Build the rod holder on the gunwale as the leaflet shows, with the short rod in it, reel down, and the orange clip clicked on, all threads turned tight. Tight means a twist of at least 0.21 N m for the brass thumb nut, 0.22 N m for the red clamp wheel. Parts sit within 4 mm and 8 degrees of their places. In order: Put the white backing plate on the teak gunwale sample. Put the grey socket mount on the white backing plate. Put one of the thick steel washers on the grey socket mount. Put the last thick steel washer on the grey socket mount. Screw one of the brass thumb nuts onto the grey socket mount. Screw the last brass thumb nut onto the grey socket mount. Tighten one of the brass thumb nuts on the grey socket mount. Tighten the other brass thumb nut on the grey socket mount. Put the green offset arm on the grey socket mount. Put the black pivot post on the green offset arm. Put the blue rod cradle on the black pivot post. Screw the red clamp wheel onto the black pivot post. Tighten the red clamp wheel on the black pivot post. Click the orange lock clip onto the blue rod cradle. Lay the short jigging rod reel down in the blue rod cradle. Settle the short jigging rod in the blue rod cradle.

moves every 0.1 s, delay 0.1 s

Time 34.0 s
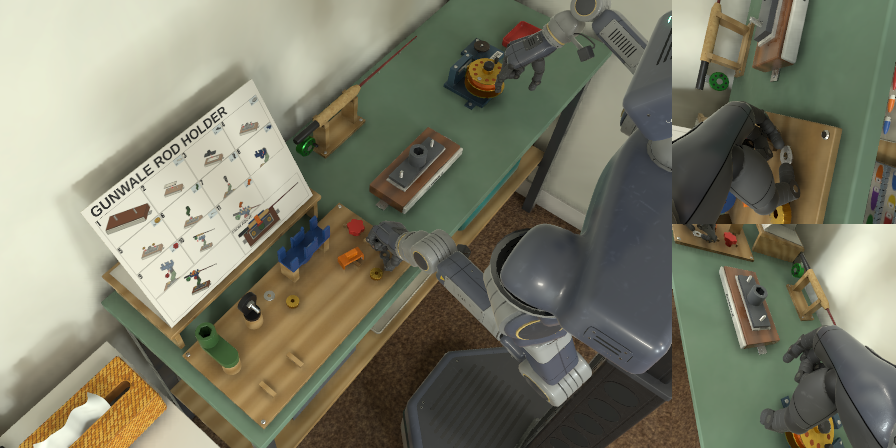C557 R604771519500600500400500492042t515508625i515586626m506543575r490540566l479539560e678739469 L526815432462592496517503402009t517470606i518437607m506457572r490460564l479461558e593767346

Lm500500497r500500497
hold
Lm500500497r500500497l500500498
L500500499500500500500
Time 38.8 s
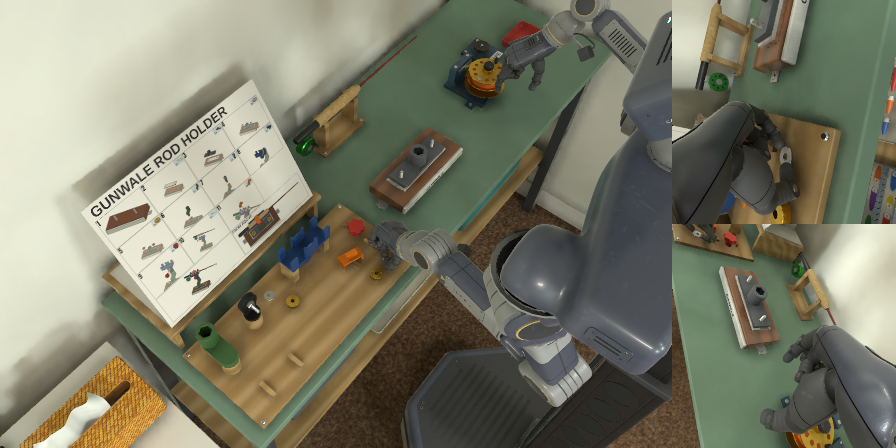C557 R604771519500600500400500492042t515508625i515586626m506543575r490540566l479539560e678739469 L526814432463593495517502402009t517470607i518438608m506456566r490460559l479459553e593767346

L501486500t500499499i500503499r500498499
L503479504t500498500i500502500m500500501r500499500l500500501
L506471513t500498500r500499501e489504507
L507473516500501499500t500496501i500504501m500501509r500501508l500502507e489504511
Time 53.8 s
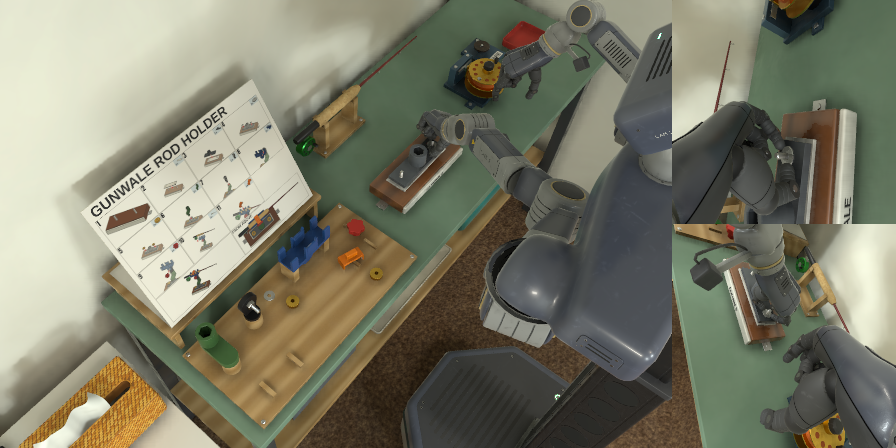C557 R604778519500600500400500492042t515508625i515586626m506543575r490540566l479539560e678746469 L557806505463593503500504400009t517471607i518438608m507456568r490458560l479460554e598735407

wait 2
Lt500499499i500502499
Lt500500499i500501500
Lt500501500i500499500
Lt500503500i500497500
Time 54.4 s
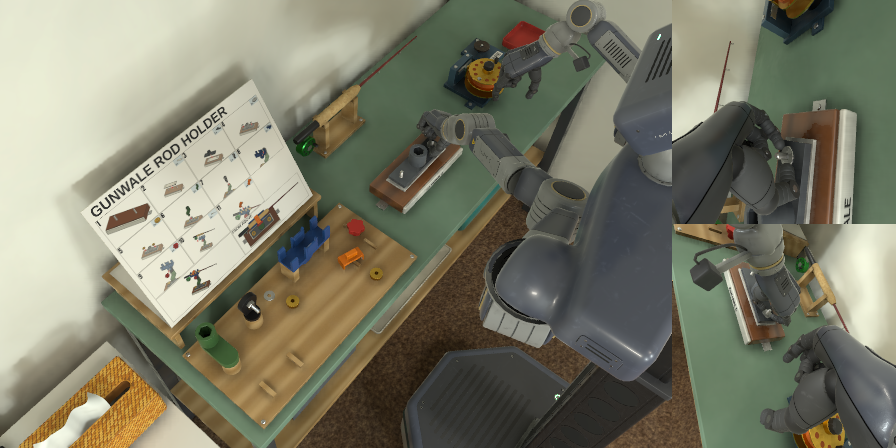C557 R604778519500600500400500492042t515508625i515586626m506543575r490540566l479539560e678746469 L557806505463593503500504400009t517471607i518438608m507456568r490458560l479460554e598735407

Lt500504501i500496500
Lt500505500i499493500m500501503r500500502l500500502
Lm500501504l500500503
Lt500502499m500500505r500500503
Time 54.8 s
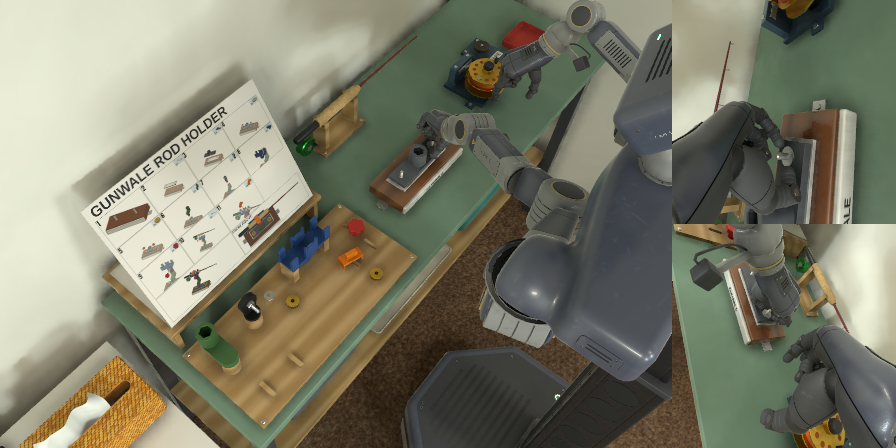C557 R604778519500600500400500492042t515508625i515586626m506543575r490540566l479539560e678746469 L557806505463593503500504400017t517476607i517432608m507456569r490458561l478460555e598735407

hold
Lm500500502r500500502l500500502
Lr500500502
hold
Lm500500501r500501501l501501501
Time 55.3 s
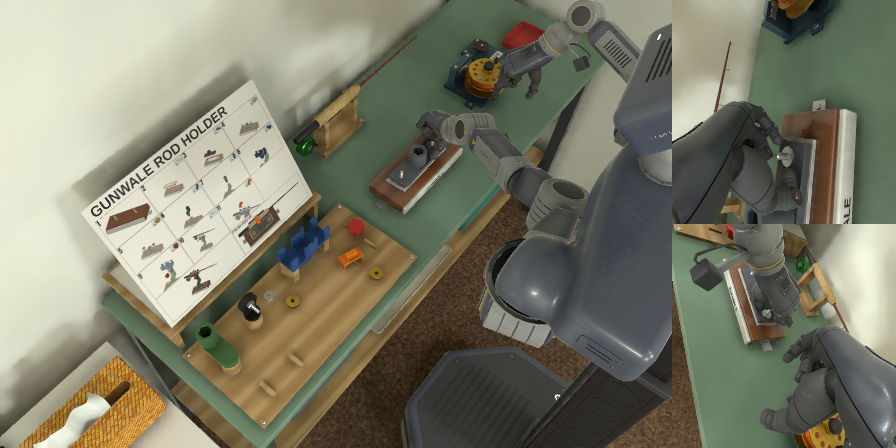C557 R604778519500600500400500492042t515508625i515586626m506543575r490540566l479539560e678746469 L557806505463593503500504400019t517477606i517430608m507456574r490458565l478460559e598735407

Lr500501501
hold
R500498499 L500498499
R500492499e500492501 L500492499e498494500
R500484499e500484500 L500484498e498486500
R500481498e499482500 L500481498e499482500
R500485498e499485500 L500485498e498485501
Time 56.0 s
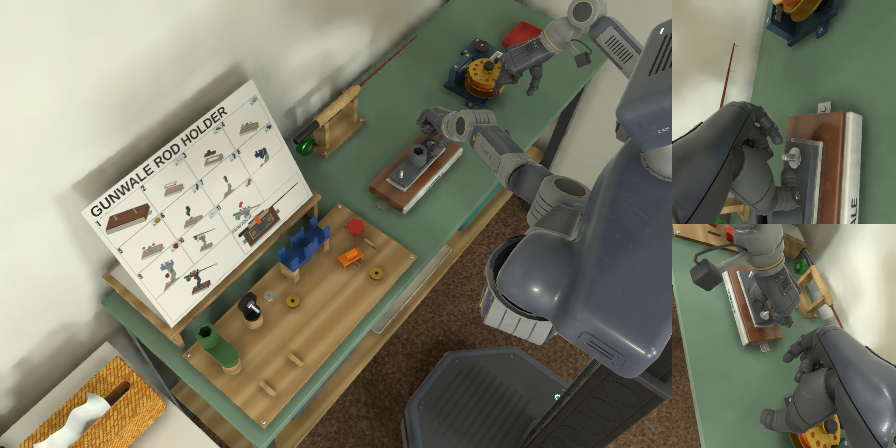C557 R604774520500600500400500492042t515508625i515586626m506543575r490540566l479539560e678743469 L557802505463593503500504400019t517477606i517430608m507456574r490459566l479461560e597732406

R500492498e500492500 L500491498e498492501
L499497498
hold
hold
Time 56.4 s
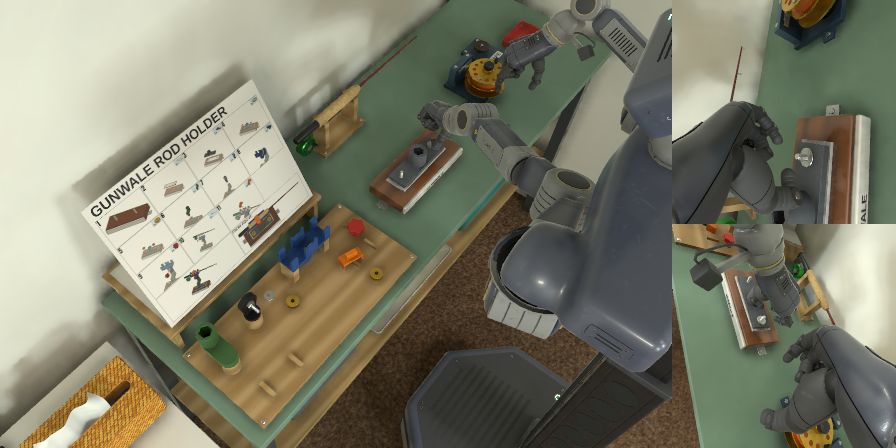C557 R604771519500600500400500492042t515508625i515586626m506543575r490540566l479539560e678739469 L557798505463593503500504400019t517477606i517430608m507456574r490459566l479461560e597728407

hold
L500488498t500498500i500501500
L499478494i500503499m500500499l500500499e509498496
L494478480500499500500t500499500i500501500m499500500l501500500e516508486
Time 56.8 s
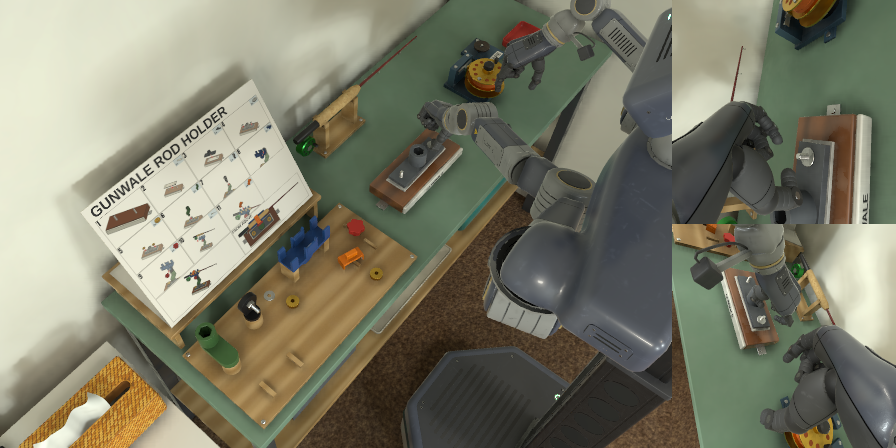C557 R604770519500600500400500492042t515508625i515586626m506543575r490540566l479539560e678739469 L556795505463593504500504400018t517476606i517430608m507456574r490459566l479461559e600727406

L487483465499498500500l500500501e518518477
L483490456499497499500i500499500l500500501e513528471
L481497452499497499500e506535468
R500499499 L481500450499497499500e505530469
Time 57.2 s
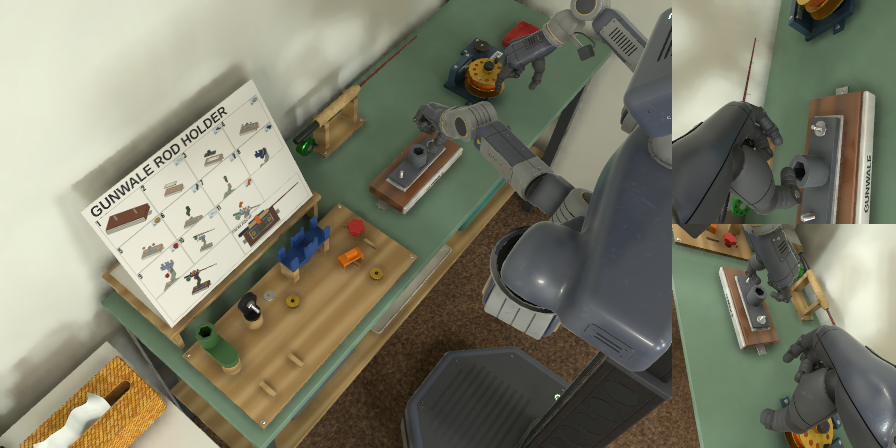C557 R604770519500600500400500492042t515508625i515586626m506543575r490540566l479539560e678739469 L551789489464593502504503400017t517476606i517431608m506456574r490459566l479461560e606739393

L481501450499497499500e506522471
L480501450499497500500
L480502449498497500500
L480502449498496499500
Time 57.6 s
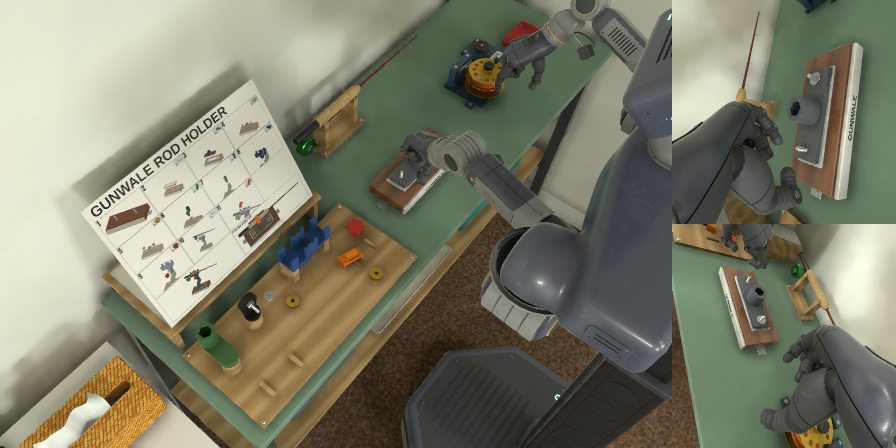C557 R604770519500600500400500492042t515508625i515586626m506543575r490540566l479539560e678739469 L542789468464593500507503400017t517476606i517431608m506456574r490459566l478461560e608748380

L479502449499496499500
L479503449499496499500
L480503449498497499500
L480503449498498498500
